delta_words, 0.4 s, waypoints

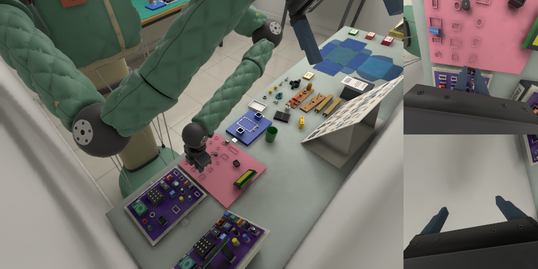R 191 158 304, 28 57 -77, -33 81 48, 110. L -58 783 489, 0 100 1, 64 0 -77, 16. Camera 1649, -5 76 65, 100 6 0

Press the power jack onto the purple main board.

R up 1 away 2 tipaway 0 L left 11 down 16 near 80 ccw 4 close 15
